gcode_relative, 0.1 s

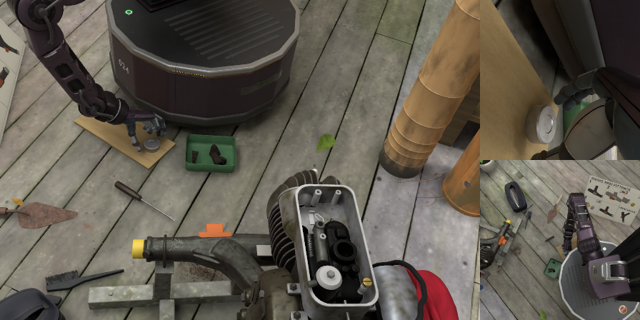R 159 -282 37, 49 12 -87, -16 99 5, 57, tips 13 3 105, 20 72 105, 5 74 105, -9 33 55, -18 33 50. Base. Camera 927 -750 1041, -44 47 -76, 63 77 11

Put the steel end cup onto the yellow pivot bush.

G91 G1 X-0.3 Y-0.1 Z-3.5 A0.0 B0.0 C0.0 S48.4
M100 (index) 0.0 -1.3 0.0
M100 (middle) 0.0 -1.2 0.0
